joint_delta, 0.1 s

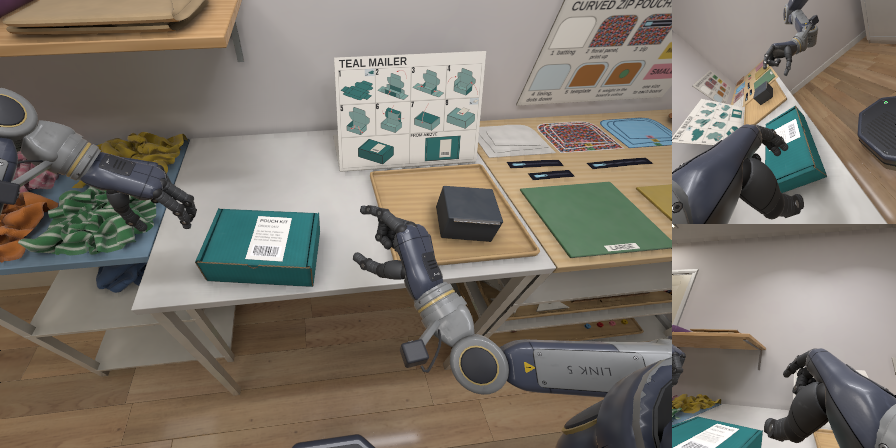R joints 74 68 -139 129 -77 -60 150, 424 -93 1018, 72 60 -35, 57 -20 80, 43, tips 15 7 124, 15 87 126, 7 44 74, -10 40 66, -21 39 60. L joints 48 72 -54 68 99 -103 -70, 511 252 998, 0 -7 -100, 1 100 -7, 65, tips 15 -7 124, 23 -87 126, 6 -87 126, -10 -40 66, -21 -39 60. Torso joints 552. Base. Head -7 49. Camera 111 -9 1411, 65 -8 -75, -12 -99 0

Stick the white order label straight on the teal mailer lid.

R500500500499500500501499t500500500i499500500m500500500r500500500l500500500 L504515509474503481482500t500500500i500500500m500500500r500500500l501500500 B500500500 E501500
